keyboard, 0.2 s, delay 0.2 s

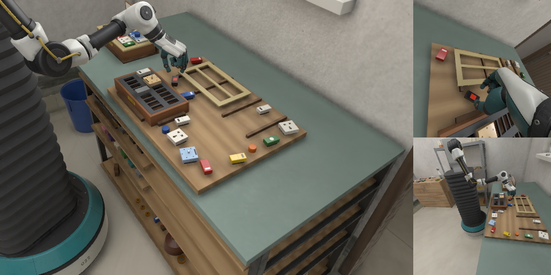R -83 657 1078, 0 100 0, 100 0 -3, 18, tips 15 24 124, 15 70 125, 6 44 74, -10 40 66, -21 39 60. Base. Camera 743, 3 67 74, 100 -4 0

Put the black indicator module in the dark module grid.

> f3 e1
